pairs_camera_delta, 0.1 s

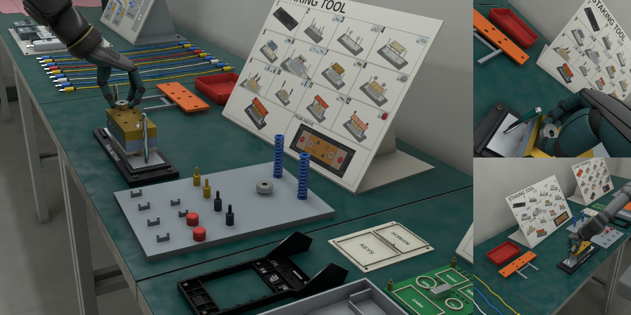R -216 -104 1041, -1 90 43, 97 -10 23, 16, tips 10 25 104, 18 51 105, 3 57 105. Base. Camera 434, 1 -91 -42

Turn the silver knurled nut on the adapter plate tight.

position x=+0 y=+1 z=-3 rotation rx=+0.0 ry=-9.8 rz=-4.7 grip=-15 thumb thumb_x=+8 thumb_y=+23 thumb_z=-9 index index_x=-1 index_y=-13 index_z=-5 middle middle_x=+1 middle_y=-11 middle_z=-3 | base forward=+0 left=+0 turn_left=+0.0
